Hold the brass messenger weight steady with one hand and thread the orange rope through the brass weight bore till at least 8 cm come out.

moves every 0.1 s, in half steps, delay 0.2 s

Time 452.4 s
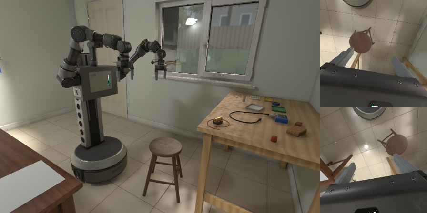C519 R445550536500600500560500580110e372476547 L507561620500600500560500580110e470489672

hold
B500500497
B500500491
B500500481
B500500471
R496500497 L499500496 B500500461
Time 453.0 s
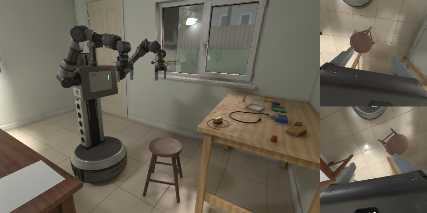C519 R444550535500600500561500579110e372476547 L507561618500600500561500579110e471489671

B500500452
R498500498 B500500445
R498500498 L498498498 B500500438
B500500431
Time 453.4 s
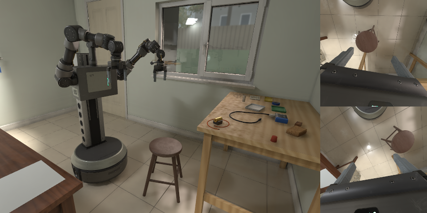C519 R432550524500600500570500571110e363476545 L504561599500600500570500571110e475489658

B500500426
B500500420
B500500418
L498500500 B500500415
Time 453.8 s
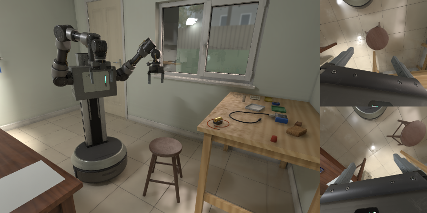C519 R410550509500600500583500556110e347476544 L496561568500600500583500556110e478489633

B500500414
B500500414
B500500415
B500500417
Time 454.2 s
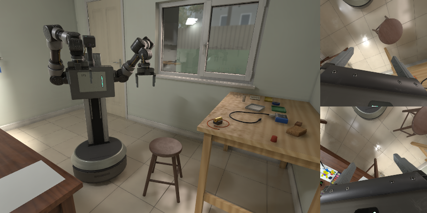C519 R380550498500600500594500534110e327476547 L477561535500600500594500534110e476489602

B500500421
B500500426
B500500433
B500500439
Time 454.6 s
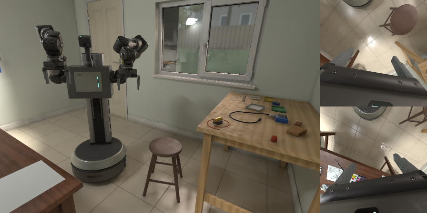C519 R349550495500600500599500511110e309476555 L452561508500600500599500511110e466489573

B500500447
B500500454
L502500500 B500500463
R502500500 L504500501 B500500473
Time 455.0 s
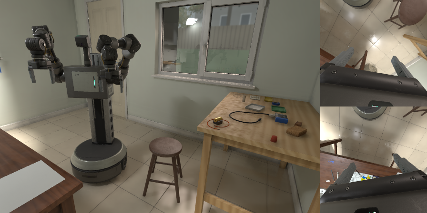C519 R327550497500600500600500494110e297476563 L430561492500600500600500494110e455489553

B500500483
R504498499 L506500503
B503500501
R502500500 B509500508
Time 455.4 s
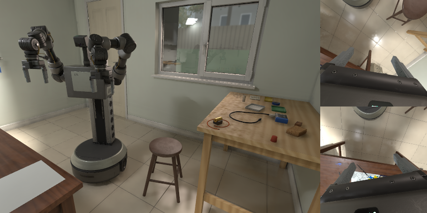C519 R318550499500600500599500487110e292476568 L421561487500600500599500487110e448489544

B517500515
L499502496 B524500521
R501502496 L501502496 B531501527
B537501534
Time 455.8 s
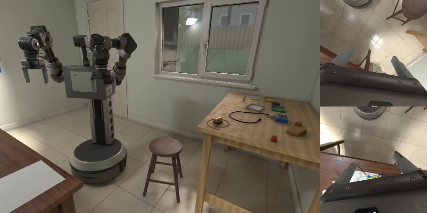C519 R320550496500600500599500489110e292476564 L424561486500600500599500489110e450489543

B544502539
R502500498 B550502542
B556502547
B560503550
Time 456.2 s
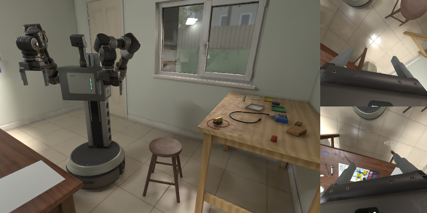C519 R333550476500600500600500500110e297476544 L437561477500600500600500500110e456489538

L502500500 B564503556
R504500501 L504500503 B568504559
B571504561
B574504563
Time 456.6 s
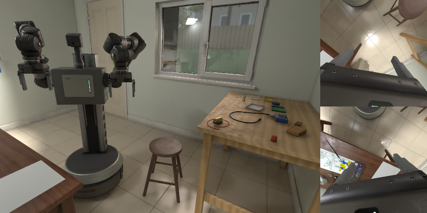C519 R355550449500600500599500515110e309476512 L457561466500600500599500515110e466489530

B576504564
B577505566
B576505566
B575505563
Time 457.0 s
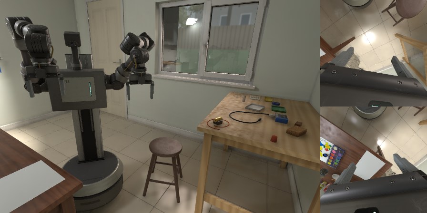C519 R386550422500600500594500533110e329476477 L484561458500600500594500533110e481489522

B574504562
B572504560
B569504559
B566504557
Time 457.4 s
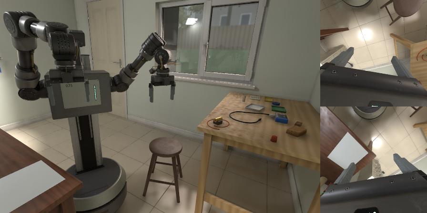C519 R423550401500600500587500550110e356476444 L512561455500600500587500550110e497489517

B561504552
B557503548
B552503543
B546502538
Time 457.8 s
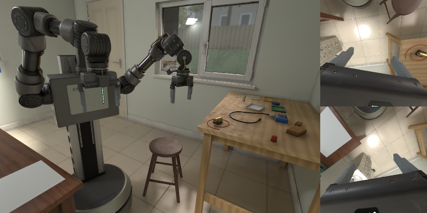C519 R457550390500600500577500563110e385476420 L536561457500600500577500563110e512489516

B540502533
R496498501 L498498502 B533502527
B527501522
L498498500 B519501514
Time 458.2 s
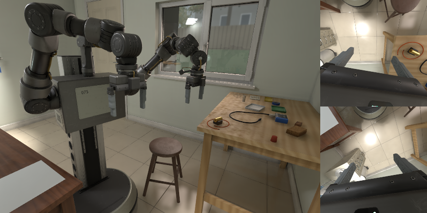C519 R481550384500600500570500571110e408476406 L553561459500600500570500571110e522489516

R496498499 L496498497 B512501509
hold
hold
hold
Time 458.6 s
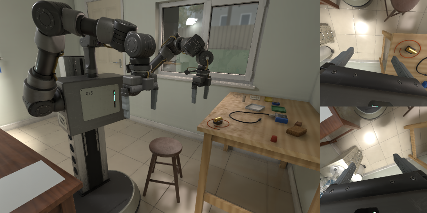C519 R490550382500600500567500574110e418476400 L559561460500600500567500574110e527489515

hold
hold
hold
hold
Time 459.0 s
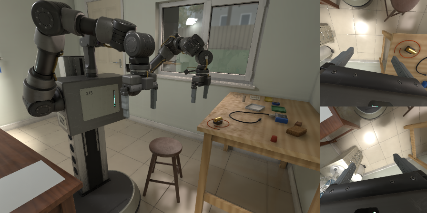C519 R490550382500600500567500574110e418476400 L558561460500600500567500574110e527489515

hold
hold
hold
B501500501
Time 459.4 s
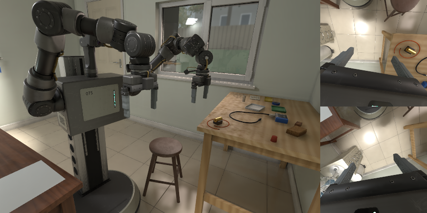C519 R490550383500600500567500574110e418476400 L558561461500600500567500574110e527489516

B508500508
B520500520
L504502501 B533501533
R510504500 B545501542
B554502550
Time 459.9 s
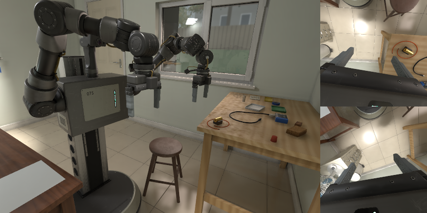C519 R495550384501600500564500576110e424476399 L561560464500600500564500577110e528489518

L502500500 B562502560
L502500502 B565503566
B565503568
B563503567
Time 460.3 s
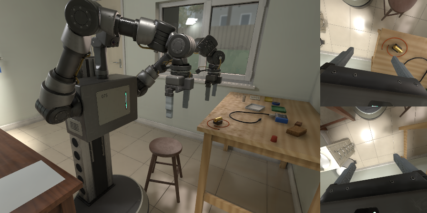C519 R527550386500600500552500585110e453476390 L579561475500600500552500585110e539489523

B557503561
B550502554
B539501541
B526501528
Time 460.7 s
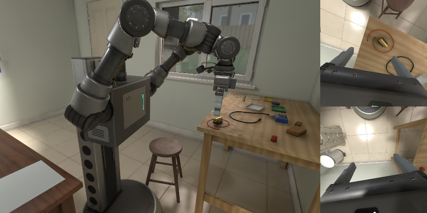C519 R564550395500600500535500594110e491476385 L599561493500600500535500594110e549489533

L496498497 B512500515
R492496497 L494496497 B505500510
R492496497 B507500518
L498498500 B514500534
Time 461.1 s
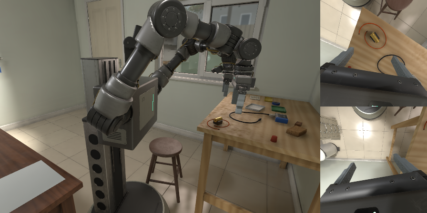C519 R581551402500600500527500596110e508476386 L607562503499600500527500596110e554489538

R505504505 B521501548
B526501558
R503500505 L501502504 B530502565
B532502570
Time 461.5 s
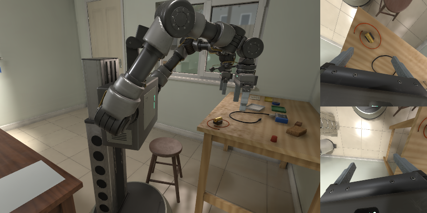C519 R588550411500600500519500598110e518476389 L606561513500600500519500598110e551489544

B534502575
R500500502 L500500502 B535502576
B534502575
B532502571
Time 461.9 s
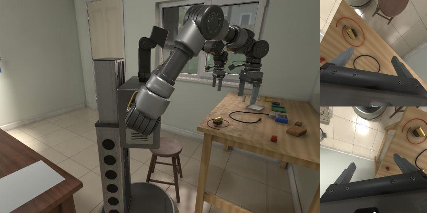C519 R607550436500600500499500600110e543476400 L604561540500600500498500600110e544489559

B529502563
B524501552
R499500496 B518501539
L501498496 B511501525
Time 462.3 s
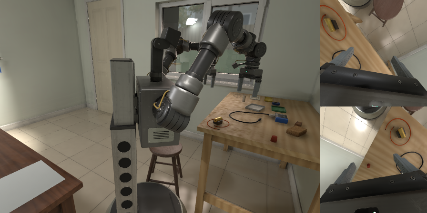C519 R621550465500600500478500598110e565476416 L596561566500600500478500598110e533489572

B505501513
R499498496 L501498494
R499498496
L500500498
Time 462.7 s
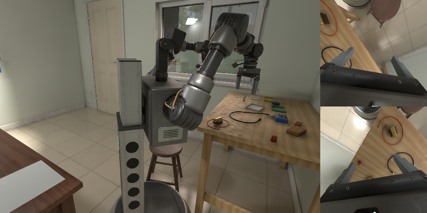C519 R625550476500600500471500596110e573476424 L593561575500600500471500596110e529489576

hold
hold
hold
hold
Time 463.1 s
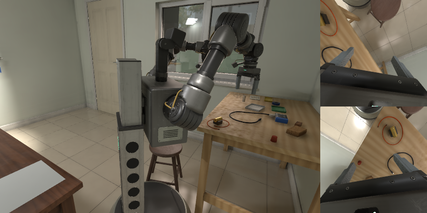C519 R624550476500600500471500596110e572476423 L592561575500600500471500596110e529489576

hold
hold
R493506503500504502460 L504504491500514498460
R484516507499508504460 L509506481501530496460
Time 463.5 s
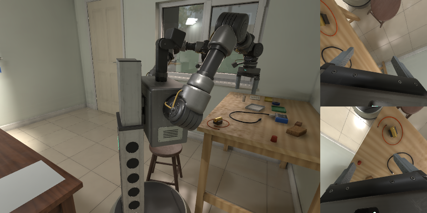C519 R624550476500600500471500596110e572476423 L592561575500600500470500596110e529489576

R478528512499512508460 L516510468499552492460
R473536514498514510460 L521514461500566490460
R473542514498516510460 L522518455498574489473
R473544514499516508460 L523520453498576489500
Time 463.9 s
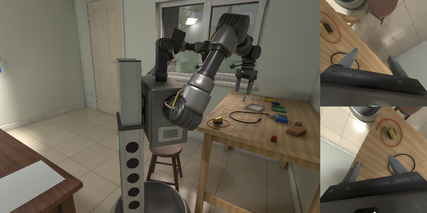C519 R621554478496600500476500597073e574477424 L594562570503600500495501600080e529489576

R475544514499514508500 L523520453496574489500e510518514
R475544514499514508500 L523522453496574489500e517526519
R477544514499514508500 L523526453494574491500e523532520
R478546512499512508500 L523528453493574493500e522526512
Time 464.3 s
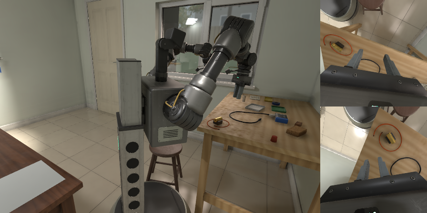C519 R616563480491600499486500599025e578479424 L599566561509599495545501590060e530491578

R478548512501512506500 L521530451491574492500e527528509
R478548510501512506500 L519532451491576494500e533532506
R480546511501510506500 L517534452491574494500e536528500
R482548511499510506500 L519536453491574496500e541522489
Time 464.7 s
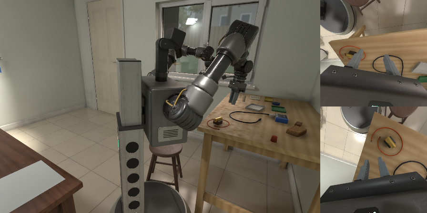C519 R611572483486599500495500600025e584483425 L603572552509598485583501556060e535497581

R482548511499510506500 L516536454488574498500e542516479
R480548509501510506500 L517538452488576498500e548514470
R482548509501510506500 L516538454488574500500e553514465
R482550509501510506500 L514540454490574500500e564524459
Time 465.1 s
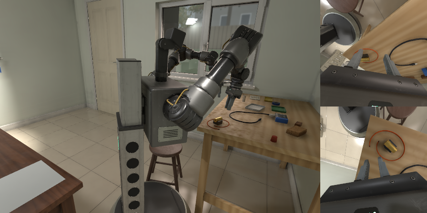C519 R608581485482598500503500600025e589488426 L606580543500597475600502508060e543502579

R484548511501510506500 L514542454489574502500
R484548509501510506500 L514546456489576504500e570528437
R484548509501510504500 L514544458491576505500e572526423
R484548507501508504500 L514544458491572505500e570528415
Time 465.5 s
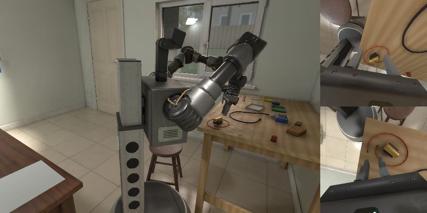C519 R604591487478597502509500600025e595494427 L609588534485595471591501458060e554506570

R486540508501506504500 L512536466493560505500e556524423
R489530506501506504500 L508528475495546503500e539518438
L504514489498524502500
hold
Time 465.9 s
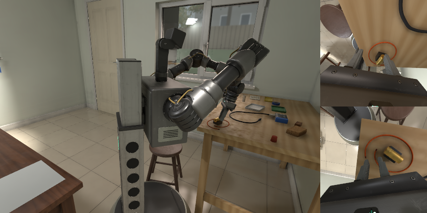C519 R602600489475597504515500599025e599500429 L612596526470592476562500422060e568511555

hold
R498500500 L498500500
L500500500500500500500
R500508500500500500492
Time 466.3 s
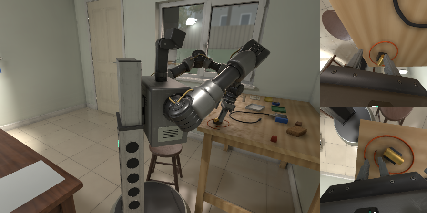C519 R601601489474596504516500599025e600501429 L612597525468592478557500418060e570512550

R500522500500498500500
R500536500
R500546500
R500542500e519532507
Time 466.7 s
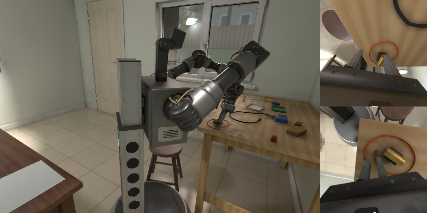C519 R601604489474596504515500599017e601502430 L612597525468592478557500418060e570512550

R500532500e520530503
R500518500e514522500
R500512500e508512501
Re502506502
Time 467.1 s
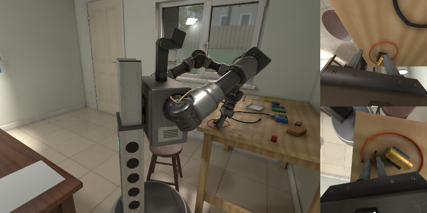C519 R601611489474596504515500599017e604508431 L612597525468592478557500418060e570512550

hold
R498502498
hold
R500500500500498500500
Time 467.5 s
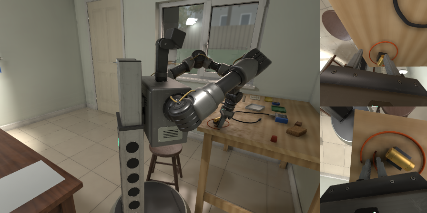C519 R601612489474596504515500599017e605510431 L612597525468592478557500418060e571512550

hold
R500502500
R500500500500500500482 L500500500500500500482
hold
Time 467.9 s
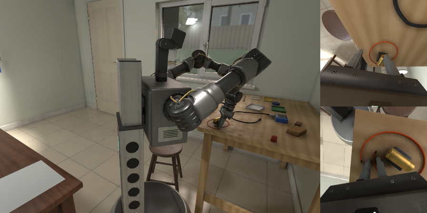C519 R601612489474597504514500599017e605509431 L612597525468592478557500418060e570512550

hold
hold
hold
hold
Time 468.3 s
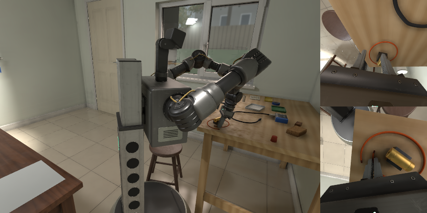C519 R601612489474596504514500599003e605509431 L612597525468592478557500418042e571512550

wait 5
R500490500
R498478500500504500500
R494468501500518500500
R489468502500534500500
R487474504500550500500
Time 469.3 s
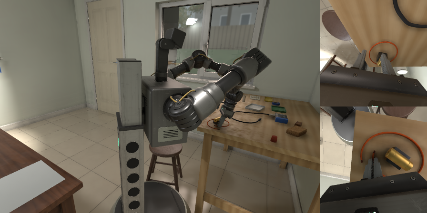C519 R601611489474596504515500599003e605508431 L613597525468592478557500418042e571512550

R483482503500558500500
R481490503500566500500
R479492502500568500500
R479494502500568500500
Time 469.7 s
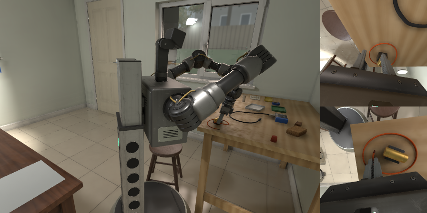C519 R599605490477597511544500590003e606506424 L612597525468592478557500418042e570512550

R480494500500568500500
R480496500500568500500
R480494498500570500500 L498500498
R480494498500570500500e491488505 L500502488
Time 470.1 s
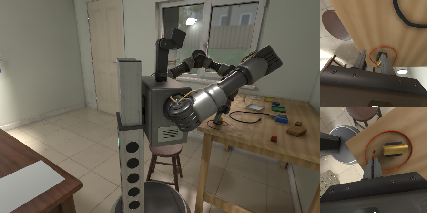C519 R595604490484597521580500561003e608507419 L612597525468592478557500418042e570512550

R482494499500570500500e486482512 L500506476
R484496499500568500500e482482519 L503510460
R486496498500568500500e480484523 L503514450
R488496500500570500500e477482528 L501516447
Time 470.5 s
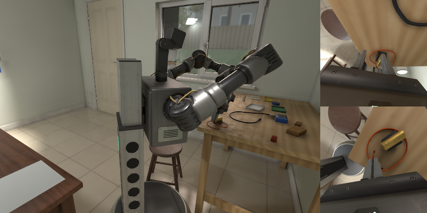C519 R591603490496597526599500517003e607505419 L613597523468592478557500418042e571512550

R490496500500570500500e474482534 L499516451
R492496501498570500500e473484538 L495518460
R495496503500568500500e471486539 L489520472
R499498504500570500500 L485522481
